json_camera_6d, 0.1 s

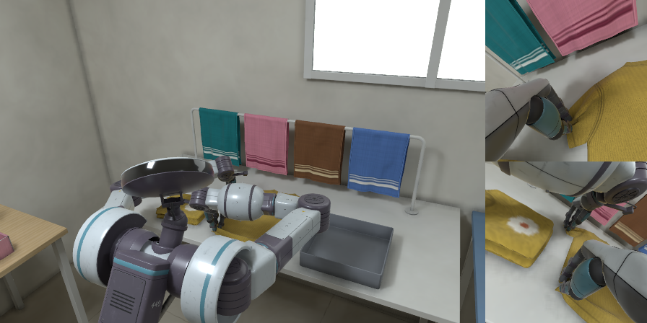R -120 290 1670, 5 89 45, 46 -42 78, 0, tips 22 47 154, 31 66 155, 6 61 154. L -57 172 1903, 4 89 45, 2 44 -90, 0, tips 20 -45 154, 28 -64 155, 6 -60 154. Base. Camera 1816, -4 -90 -44
{"right": {"position": [-0.120, 0.290, 1.670], "rotation": [-0.886, -0.171, 0.430, 0.460, -0.419, 0.783], "gripper": 0.000, "thumb": [0.022, 0.047, 0.154], "index": [0.031, 0.066, 0.155], "middle": [0.006, 0.061, 0.154]}, "left": {"position": [-0.057, 0.172, 1.903], "rotation": [0.999, -0.044, -0.003, 0.016, 0.445, -0.895], "gripper": 0.000, "thumb": [0.020, -0.045, 0.154], "index": [0.028, -0.064, 0.155], "middle": [0.006, -0.060, 0.154]}, "base": [0.000, 0.000, 0.000]}

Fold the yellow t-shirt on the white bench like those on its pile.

{"right": {"position": [-0.118, 0.290, 1.670], "rotation": [-0.887, -0.176, 0.428, 0.461, -0.420, 0.782], "gripper": 0.000, "thumb": [0.024, 0.076, 0.142], "index": [0.029, 0.048, 0.147], "middle": [0.007, 0.052, 0.149]}, "left": {"position": [-0.057, 0.171, 1.904], "rotation": [0.999, -0.035, -0.009, 0.008, 0.448, -0.894], "gripper": 0.000, "thumb": [0.024, -0.073, 0.143], "index": [0.028, -0.044, 0.147], "middle": [0.007, -0.053, 0.150]}, "base": [0.000, 0.000, 0.000]}
